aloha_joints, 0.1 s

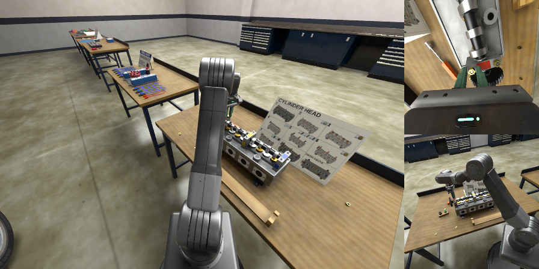R joints 10 49 53 0 77 -35, 674 -180 199, 0 0 -100, -42 91 0, 21. Torso joints 453. Base. Camera -83 -2 703, 75 -1 -66, -2 -100 0
[0.183, 0.863, 0.929, 0.003, 1.349, -0.615, 0.19, 0.453, 0.000, 0.000, 0.000]

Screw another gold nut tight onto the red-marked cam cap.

[0.181, 0.864, 0.931, -0.002, 1.346, -1.087, 0.19, 0.453, 0.000, 0.000, 0.000]
